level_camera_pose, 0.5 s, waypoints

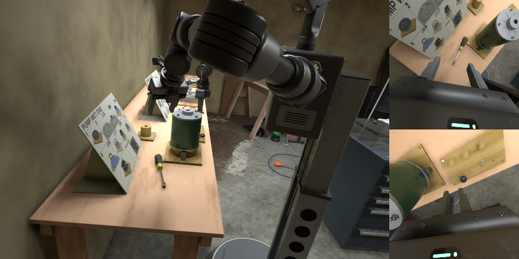R 71 400 1226, 1 100 0, 23 0 97, 22. L -85 257 753, -24 87 44, 88 0 48, 65. Base. Camera 575, 4 39 92, 99 -10 0
R518600556501600500523500597022 L479564438476587544588500548065 B500500500

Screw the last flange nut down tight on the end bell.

R521632588500600500518500598022
